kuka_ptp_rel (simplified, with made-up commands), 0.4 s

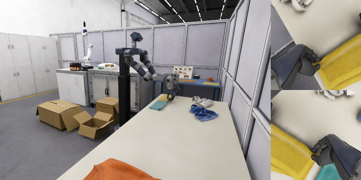R joints -29 50 56 55 -28 -85 -13, 549 -114 833, -51 14 -85, 86 8 -51, 10, tips 15 36 124, 22 58 126, 4 63 125, -14 63 123, -30 65 111. L joints 2 42 -16 54 19 -86 11, 551 105 834, -51 -14 -85, -86 9 51, 9, tips 15 -37 123, 22 -59 126, 4 -63 125, -13 -63 123, -30 -65 111. Torso joints 640. Base. Camera 937 -1700 1346, -44 86 -25, 89 46 1

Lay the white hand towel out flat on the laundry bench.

R: PTP_REL {A1 -0.21, A2 -0.15, A3 0.00, A4 0.37, A5 0.21, A6 0.32, A7 -0.08}
R: GRIP(47.5)
R: SET_thumb({thumb_x 0.0, thumb_y -7.7, thumb_z -0.1})
R: SET_index({index_x -0.5, index_y 8.3, index_z -1.2})
R: SET_middle({middle_x 0.5, middle_y 6.0, middle_z -0.3})
R: SET_ring({ring_x 0.4, ring_y 4.3, ring_z -1.3})
R: SET_little({little_x 0.8, little_y 5.0, little_z -0.8})
L: PTP_REL {A1 -0.02, A2 -0.13, A3 -0.03, A4 0.30, A5 -0.11, A6 0.34, A7 0.06}
L: GRIP(47.5)
L: SET_thumb({thumb_x 0.1, thumb_y 7.5, thumb_z 0.4})
L: SET_index({index_x -0.5, index_y -7.4, index_z -0.7})
L: SET_middle({middle_x 0.0, middle_y -3.5, middle_z 0.2})
L: SET_ring({ring_x 1.1, ring_y -3.0, ring_z -1.6})
L: SET_little({little_x 0.6, little_y -4.2, little_z -0.6})
